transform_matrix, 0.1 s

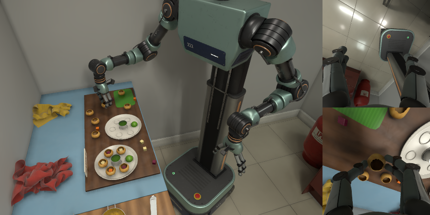R 426 -430 83, 0 0 -100, -9 100 0, 36, tips 0 -27 146, 12 26 147, -12 27 147. L 189 270 44, 0 0 -100, 0 -100 0, 126, tips 0 75 145, 12 -74 147, -12 -74 147. Base. Camera 816 551 859, -50 -60 -63, -77 64 -1
right matrix: -0.996 -0.087 -0.001 0.426 -0.087 0.996 -0.002 -0.430 0.001 -0.002 -1.000 0.083; gripper: 0.036; thumb: 0.000 -0.027 0.146; index: 0.012 0.026 0.147; middle: -0.012 0.027 0.147
left matrix: 1.000 -0.001 -0.002 0.189 -0.001 -1.000 0.002 0.270 -0.002 -0.002 -1.000 0.044; gripper: 0.126; thumb: 0.000 0.075 0.145; index: 0.012 -0.074 0.147; middle: -0.012 -0.074 0.147
base: 0.000 0.000 0.000

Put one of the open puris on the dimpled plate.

right matrix: -0.995 -0.100 0.003 0.438 -0.100 0.995 0.003 -0.373 -0.003 0.003 -1.000 0.083; gripper: 0.022; thumb: 0.000 -0.022 0.145; index: 0.012 0.022 0.146; middle: -0.012 0.022 0.146
left matrix: 1.000 -0.001 -0.001 0.189 -0.001 -1.000 0.001 0.270 -0.001 -0.001 -1.000 0.044
